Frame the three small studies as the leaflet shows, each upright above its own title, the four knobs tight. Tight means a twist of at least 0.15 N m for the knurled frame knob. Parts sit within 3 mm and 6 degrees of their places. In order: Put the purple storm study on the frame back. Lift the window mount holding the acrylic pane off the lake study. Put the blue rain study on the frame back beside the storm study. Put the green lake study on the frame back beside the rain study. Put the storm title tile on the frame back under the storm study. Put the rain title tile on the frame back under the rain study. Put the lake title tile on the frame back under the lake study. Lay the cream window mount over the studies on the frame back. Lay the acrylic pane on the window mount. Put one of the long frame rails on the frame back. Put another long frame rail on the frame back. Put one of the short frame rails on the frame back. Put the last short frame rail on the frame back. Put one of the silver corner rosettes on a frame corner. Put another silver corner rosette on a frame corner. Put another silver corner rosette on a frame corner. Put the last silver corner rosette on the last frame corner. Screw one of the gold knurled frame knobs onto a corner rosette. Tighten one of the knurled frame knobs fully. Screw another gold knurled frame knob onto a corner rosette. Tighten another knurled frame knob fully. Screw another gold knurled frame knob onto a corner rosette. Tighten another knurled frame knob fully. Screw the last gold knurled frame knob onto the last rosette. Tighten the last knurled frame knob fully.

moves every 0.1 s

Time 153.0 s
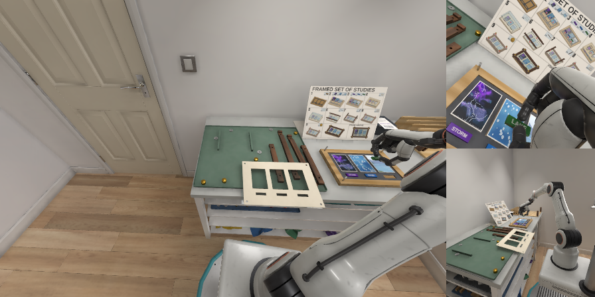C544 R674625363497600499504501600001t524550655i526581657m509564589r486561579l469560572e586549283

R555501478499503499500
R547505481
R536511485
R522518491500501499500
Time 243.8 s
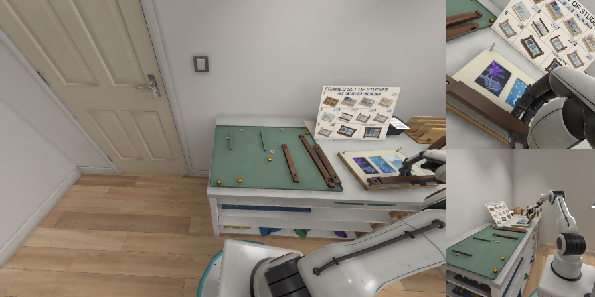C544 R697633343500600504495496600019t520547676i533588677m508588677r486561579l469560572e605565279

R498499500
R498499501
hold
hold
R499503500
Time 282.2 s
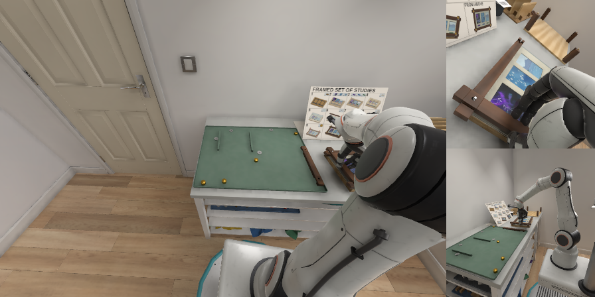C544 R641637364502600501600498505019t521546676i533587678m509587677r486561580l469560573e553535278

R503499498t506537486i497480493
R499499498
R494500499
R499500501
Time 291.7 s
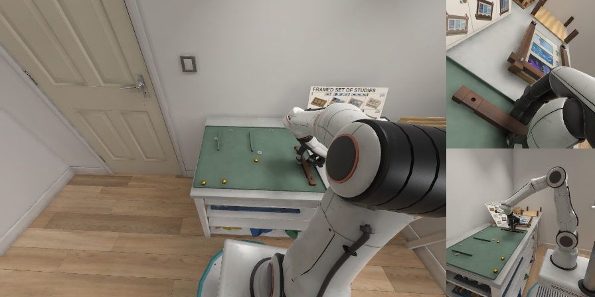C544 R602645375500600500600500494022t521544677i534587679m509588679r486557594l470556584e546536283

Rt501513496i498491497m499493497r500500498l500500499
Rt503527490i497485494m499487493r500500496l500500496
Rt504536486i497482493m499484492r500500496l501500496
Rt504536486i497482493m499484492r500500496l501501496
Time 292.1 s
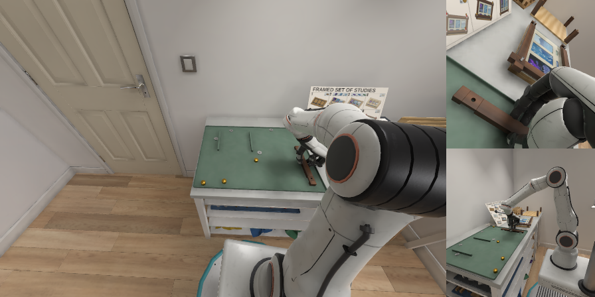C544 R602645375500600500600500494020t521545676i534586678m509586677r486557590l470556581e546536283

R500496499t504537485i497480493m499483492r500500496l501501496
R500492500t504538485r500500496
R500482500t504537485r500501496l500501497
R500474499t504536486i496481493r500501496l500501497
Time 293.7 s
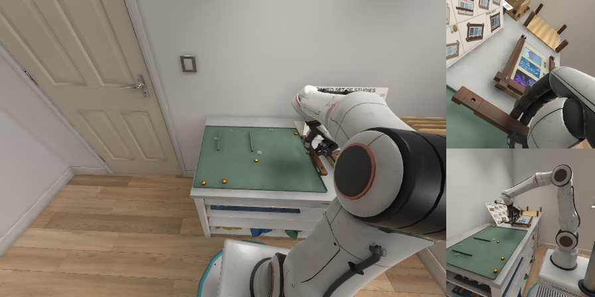C544 R604625375500600500600500494019t521545676i534586678m509587678r486560580l469559572e545534277

R545500497500499500500
R555500496
R560499496501498499500
R563499495
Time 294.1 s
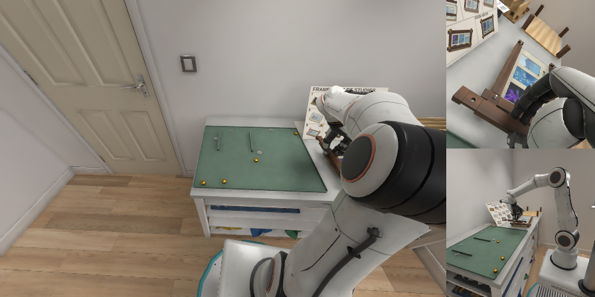C544 R624625374499600499600501495019t521545676i534586678m510587678r485561579l469559572e551536281

R564499495501499499500
R563499495500499498500
R563499495500499498500
R563499496501499498500
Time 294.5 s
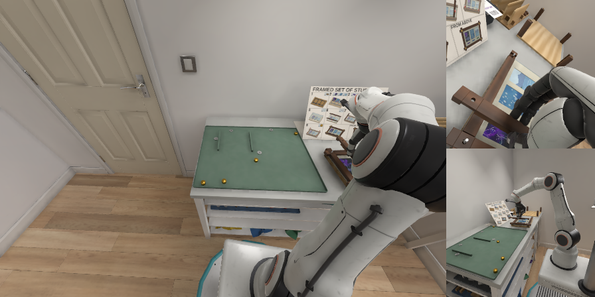C544 R654625372499600499600501498019t521545676i534586678m510587678r485561579l469559572e562540288

R564499496501498498500
R564499495t503530489
R562499495501499498500
R562499495501499498500
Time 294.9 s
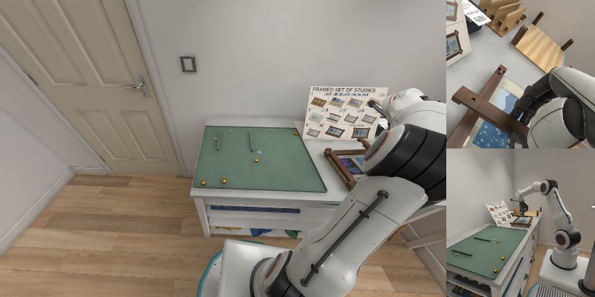C544 R682625370499600499600501500019t521545676i534586678m510587678r485561579l469559572e576548294

R562500496501499498500
R560501496501499497500
R554503496501499497500
R542506497501499498500
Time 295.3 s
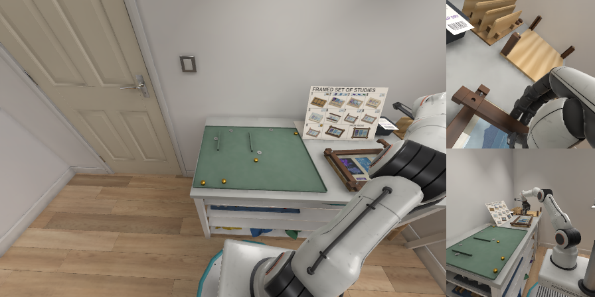C544 R707626369500600499600500502019t521545676i534586678m510587678r485561579l469559572e593563300

R528510498501499498500
R514509499
R505506500
R500503500
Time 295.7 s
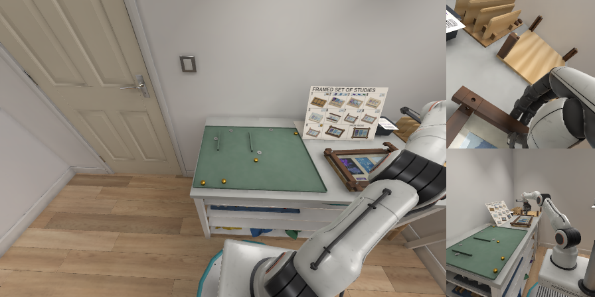C544 R716630368501600499600499503019t521545676i534586678m510587678r485561579l469559572e598570302

hold
hold
R499497500
R499499500
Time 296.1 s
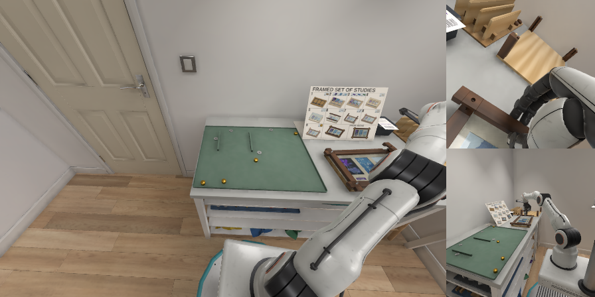C544 R716631368502600499600498503019t521545676i534586678m510587678r485561579l469559572e598570301

R499504499501501500500
R499509499
R501507500
R502502501
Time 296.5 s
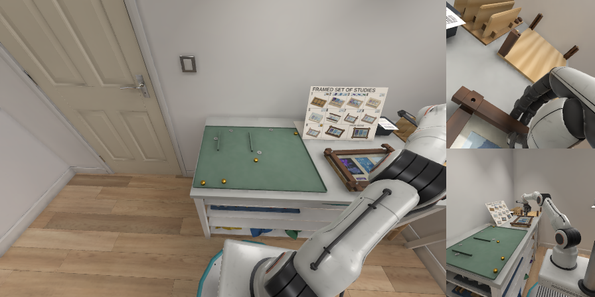C544 R716634368501600500600499502019t521545676i534586678m510586678r485561579l469559572e599570302

R498499500
R495500499t505532489i498485495
R498500499
R503499498
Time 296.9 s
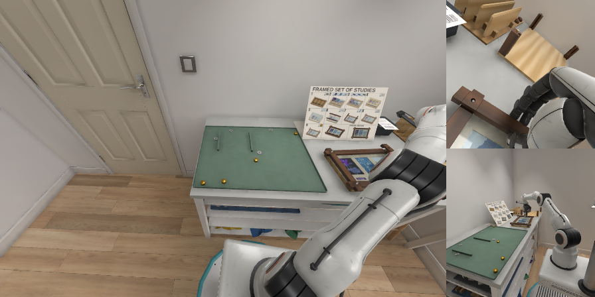C544 R715634368502600500600498502019t521545676i534585678m510586678r485561579l469559572e598569301

R500500498
R495499497
R496499499
R500499501t504530489m498486493
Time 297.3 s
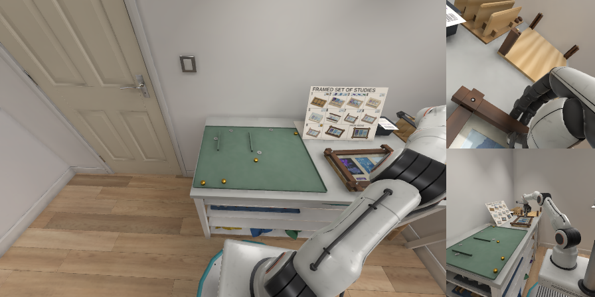C544 R715635368502600500600498502019t521545676i534586678m510587678r485561579l469559572e598569301

Rt504529490
Rt503528490i497485495m498487494
Rt504529490
hold
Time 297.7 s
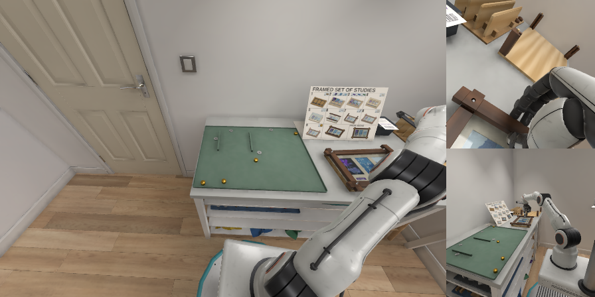C544 R716635368502600500600498502020t521545676i534586678m508587678r485561579l469559572e598570301

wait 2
R499498499
R498497499
Rt504530489i498484494m500486494
hold
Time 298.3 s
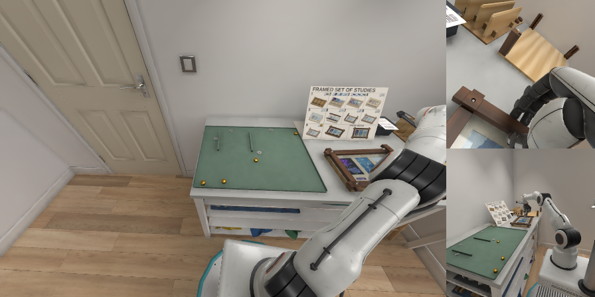C544 R715634368502600500600498502019t521545676i534586678m509587678r485561579l469559572e598569301

R499499499
hold
R499501499
R499504499
R500505500
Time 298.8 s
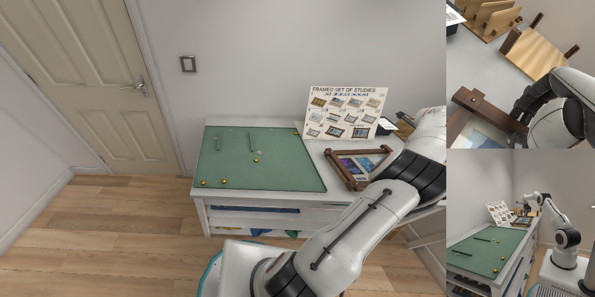C544 R715635368502600500600498502019t521545676i534586678m509587678r485561579l469559572e598569301

R502502501
R500500501
R495500500500500500500t505532488
R495500499
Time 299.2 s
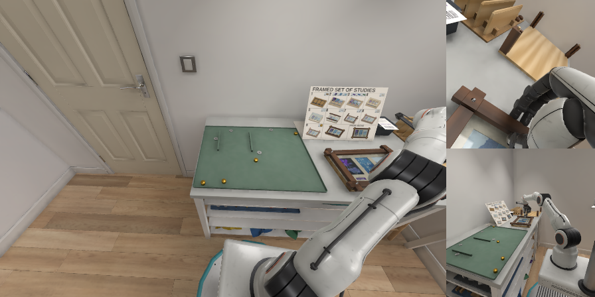C544 R716637368501600500600499502019t521545676i534585678m509586678r485561579l469559572e598570302

R501500499
R501501498t505532488i496482494m499484493
R496501497t505533488
R495499498
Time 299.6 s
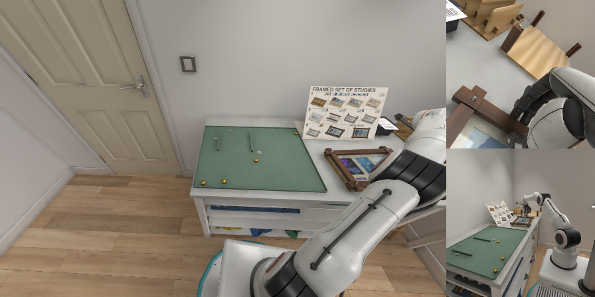C544 R715638368501600500600499502019t521546676i534586678m509587678r485561579l469559572e598569301

R498499500
R500499501t505531488
hold
hold
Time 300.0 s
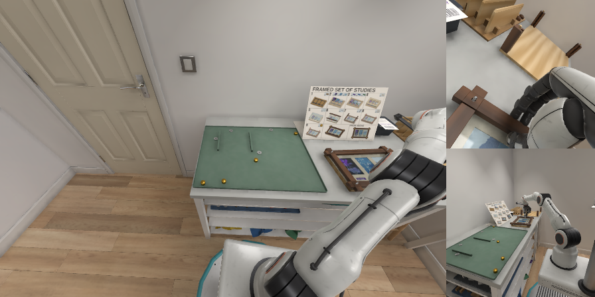C544 R715638368501600500600499502019t521546676i533586678m509587678r485561579l469559572e598570301

Rt504530489
hold
R499499499
R499500499
R499501499t502516495i499491497m499492496
Rt500501500i500499500m500499500
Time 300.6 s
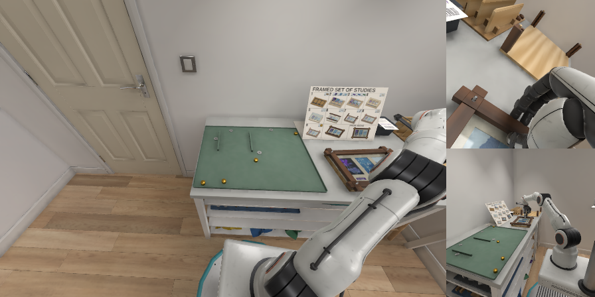C544 R715638368501600500600499502020t521545676i534586678m509587678r485561579l469559572e598570301

Rt500499500i500501500m500501500
Rt500499500i500502500m500502500
Rt500499500i500502500m500502500
Rt500498500i500503500m500503500
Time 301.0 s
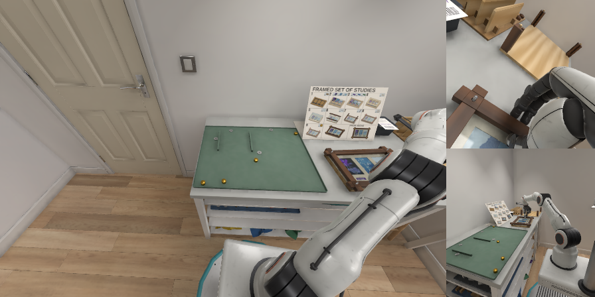C544 R715639368501600500600499502025t521543676i534589679m509589678r485561579l469559572e598570301

Rt500495500i500506500m500505500r500498505l501497503
Rt501495500i500504500m500503500l500498504
Rt501495501r500498510l501497508
Rr500498507l500499505
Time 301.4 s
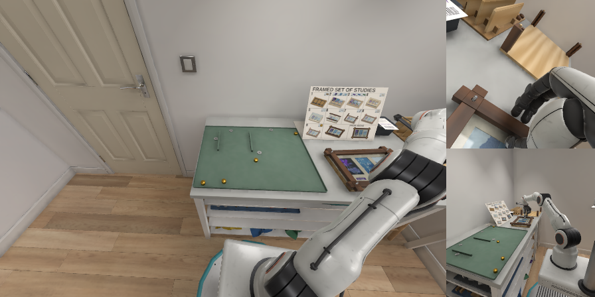C544 R715638368501600500600499502034t521538677i534594679m509593678r486558588l469556579e598570301

Rr500500505
Rr500500503l501500502
R499499500t500499500r500500503l501499504
hold
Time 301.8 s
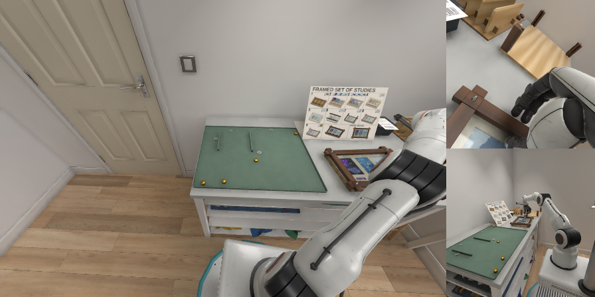C544 R715638368501600500600499502034t521537677i534594679m509593678r486558592l469556582e598570301

Rr500499502
R499495499
R499489499
R499480499t500502500
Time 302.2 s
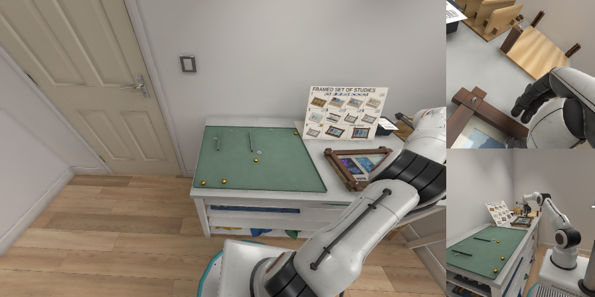C544 R715637368501600500600499502035t521537677i534594679m509593678r486557594l469555584e598570301

R500472499
R499471499t500502500
R499477499t500501500
R499486500
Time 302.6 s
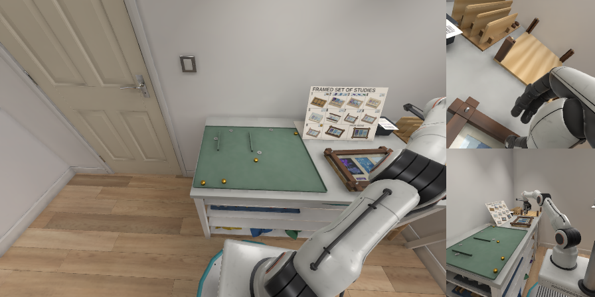C544 R715625368502600500600498502033t521539677i534594679m509593678r486557594l469555584e598569301

hold
R499498499
hold
hold
Rt500499500i500502500m500499499
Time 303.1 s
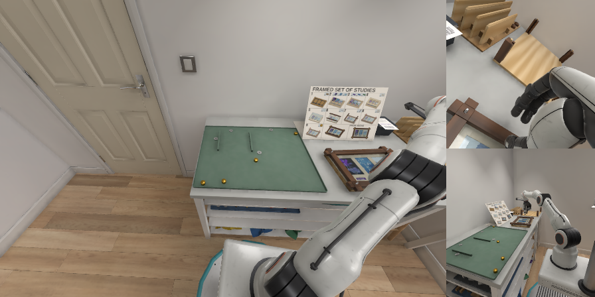C544 R715625368501600500600499502033t522539677i534594679m509593678r486557594l469555584e598570302

Rt499487503i498516503m499489492
Rt499468503i496536503m498471466
Rt500455499i492544498m500470442
Rt501461496i493536494m500485449
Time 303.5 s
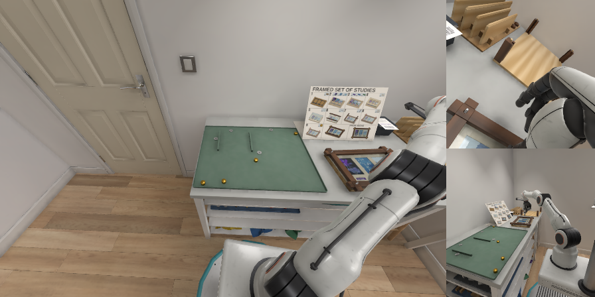C544 R715625368501600500600499502066t521508680i529629681m507563641r486557594l469555584e598570301

Rt501476496i494519495m501498467
Ri495507498m501499489
Rt500497499m501500493
Rm501501496
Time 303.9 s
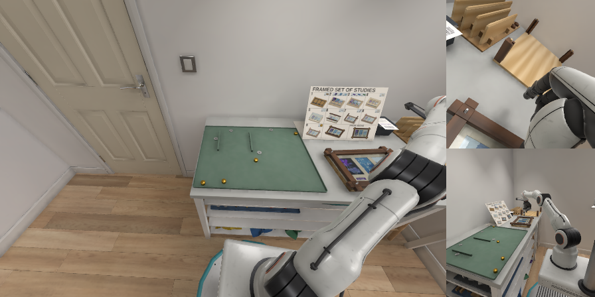C544 R715625368501600500600499502098t521485675i522648676m509561609r486557594l469555584e598570301

R495499500t500506501i500496501
R488499501500499500500t500512501i500491501
R476498504500498500500t500516501i500488501
R463498506500497500500t500513500i500490499
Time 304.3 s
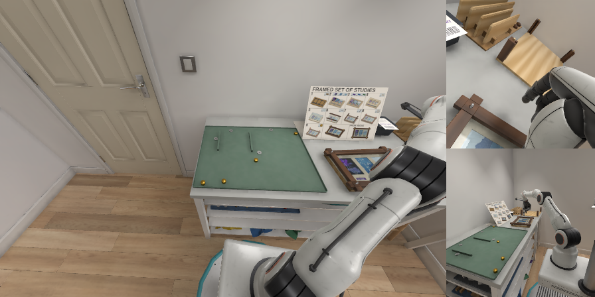C544 R710625369501600500600499504081t522497677i522636679m509562606r486557594l469555584e594565300

R451497507500496500500t500512500i500490499
R442498509500496500500t500513500i500489500
R439498509500496501500t500513500i500487500
R438499510499495501500t500511500i500487500
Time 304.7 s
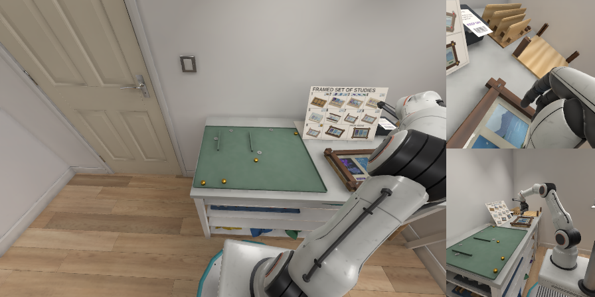C544 R688625373502600501600498510057t522513677i522622678m509562606r486557594l469555584e579550295

R438498510499495501500t500509496i500488494
R439498509499495501500t500509490i500488485
R439498509500495502500t501510483i502488480
R439499510500495502500t500506488i502490486
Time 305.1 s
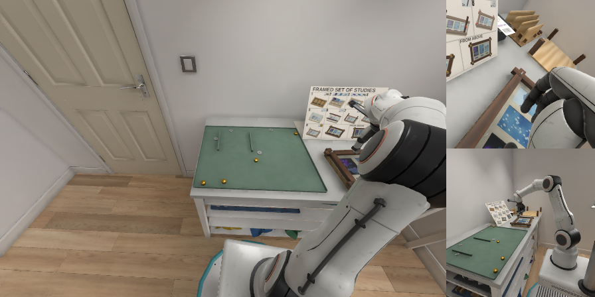C544 R661625377502600501599498517034t522527666i522603663m509562606r486557594l469555584e564541288

R439499510499495502500t501503491i502492494
R440499510499496502500t501507494i500497499
R439498510500496502500t501505495i500497500
R438499510499495501500
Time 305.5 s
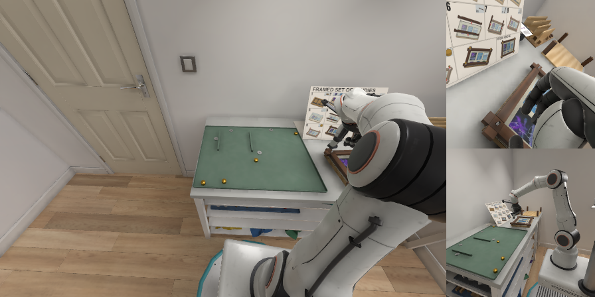C544 R635625382502600501597498523023t523534656i524596657m509562605r486557594l469555584e553536282

R439499510499495501500t500501499
R440499511499495502500
R439499511500495502500t500502499i500499499
R438499511500495502500t501504499i501497498m500500498r500501498l501501499
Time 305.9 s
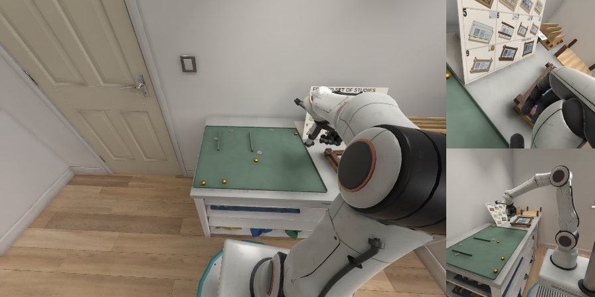C544 R608625387502600501595498531021t523536654i524595657m509562605r486557594l469555584e546534277

R439498511500495502500t500501500i500499500m499500500r500501500l501501500
R439499511499495502500t501501501i500501501m500500501
R440499510499495502500r500500501l500500501
R440499510499495502500
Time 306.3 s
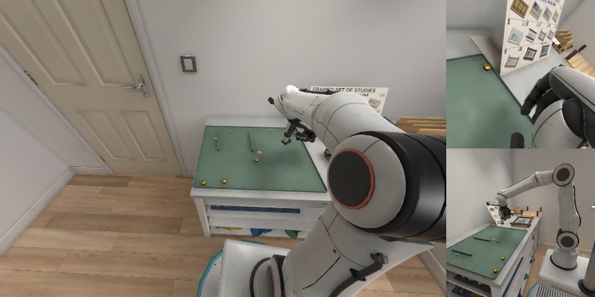C544 R582625391502600501593498537019t524538655i524595657m509562606r486558594l470556584e542534275

R439500511500495502500t500501500
R441501511500495501500
R448504509499495501500
R457509507499496502500
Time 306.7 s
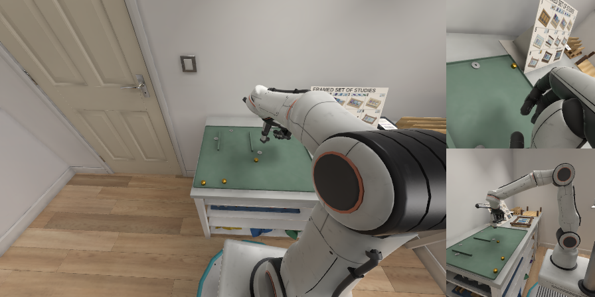C544 R560625395502600501590498543019t524538655i524595657m509562606r486558594l470556584e538534278

R471516506
R484521503500499502500
R495520501
R499514500
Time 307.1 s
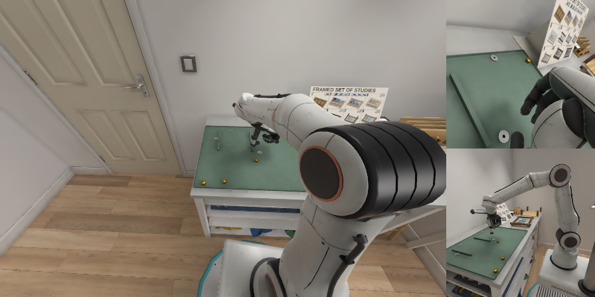C544 R549634397501600500589500546018t524538655i524595657m509562606r486558594l470556584e537535282

R500507500
hold
hold
hold
hold
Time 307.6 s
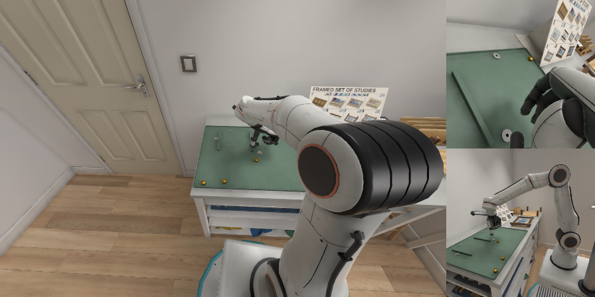C544 R549636397500600500589500546018t524538655i524595657m509562606r486558594l470556584e536535283

R501500499
R502500500
hold
hold
hold
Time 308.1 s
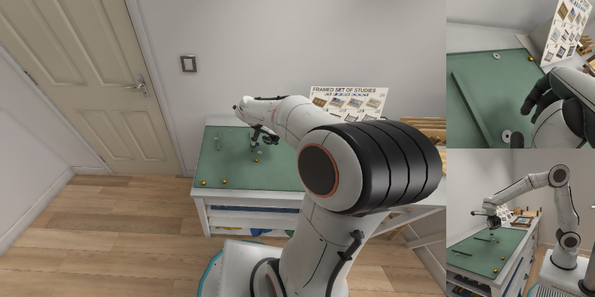C544 R549636398500600500589500546018t524538655i524595657m509562606r486558594l470556584e536536283

R501505498
R501512497
R500520496
R500525496
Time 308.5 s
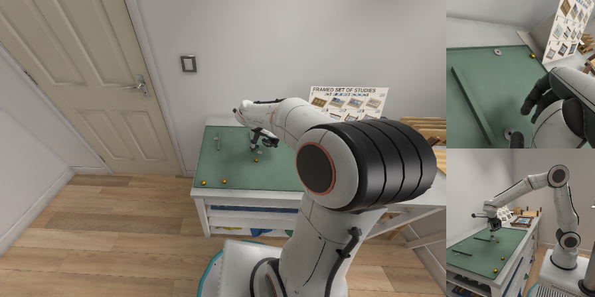C544 R549641397500600500589500546018t524538655i524595657m509562606r486558594l470556584e536536284

R500524496
R500518497
R500511498
R501506499
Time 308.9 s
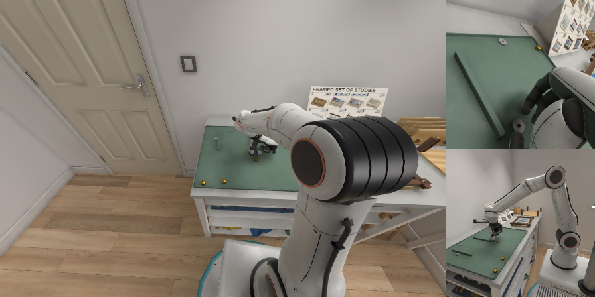C544 R549650396500600500589500546018t524538655i524595657m509562606r486558594l470556584e536537287

R501502500
hold
R500499499
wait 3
R500500499
R500501499
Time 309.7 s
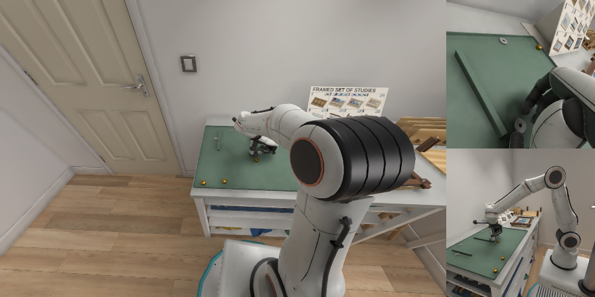C544 R549651396500600500589500546018t524538655i524595657m509562606r486558594l470556584e536537287

R501501499
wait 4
R500499499t500503500i500497500
Rt500505500i500495500
hold
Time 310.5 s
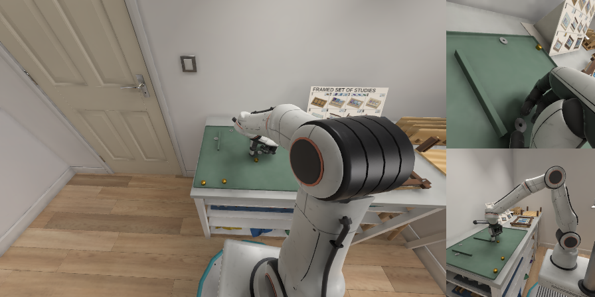C544 R549651396500600500589500546016t524540655i524593656m509562606r486558594l470556584e536537287

Ri501495500
Rt500502500i501495500
Ri501495500
Rt500503500i500495500
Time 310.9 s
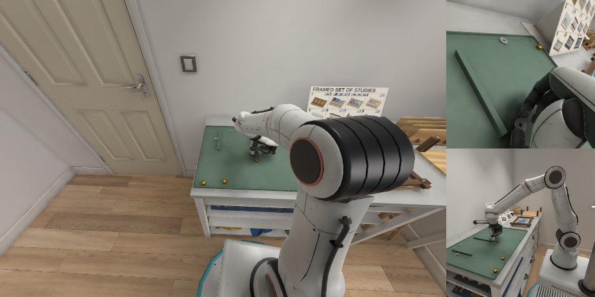C544 R549651396500600500589500546008t524544655i526586657m509562606r486558594l470556584e536537287

Rt500503500i500495500
Rt500504500i500495500
Rt500501499i500499499m500500499r500500499
Rt501503498i501497498m500500495r500500496l501500496
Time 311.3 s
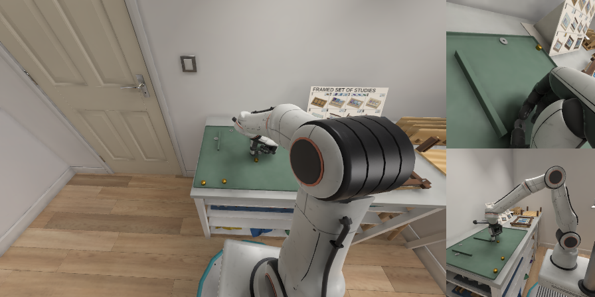C544 R549651396500600500589500546006t524545656i525583657m509562606r486558594l470556584e536537287

hold
Rt501505498i501496499m500500495r500500496l501501496
R501498499m500500495r500500496l501501496
R501495499r500500496
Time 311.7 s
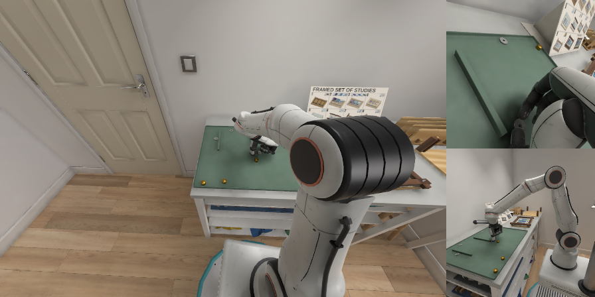C544 R549650396500600500589500546006t524545655i526583657m509562599r486557588l470557579e536537287

R500489500i500496498m500500496r500501496l500501497
R500480500m500500496r500501496l500501497
R500470499
R501463499m500501497r499501497l500501498
